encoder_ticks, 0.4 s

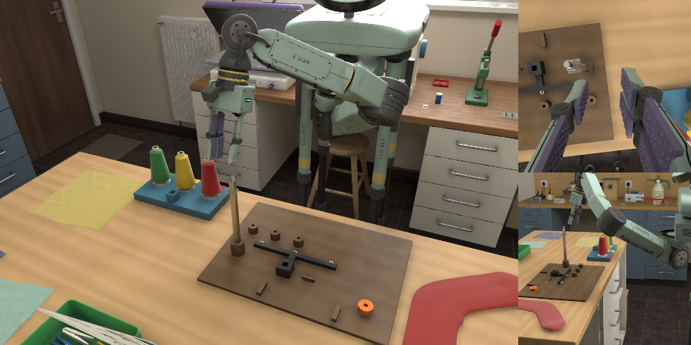R joints -39 119 62 88 74 104 -50, 731 -110 1150, 32 -5 -95, -14 -99 1, 32. Torso joints 602. Base. Camera 1388 294 1576, -76 -37 -53, -42 91 -3
1599,3401,2749,3046,2895,3231,1480,32,602,0,0,2048

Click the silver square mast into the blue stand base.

1600,3411,2784,2967,2928,3232,1491,32,602,0,0,2048
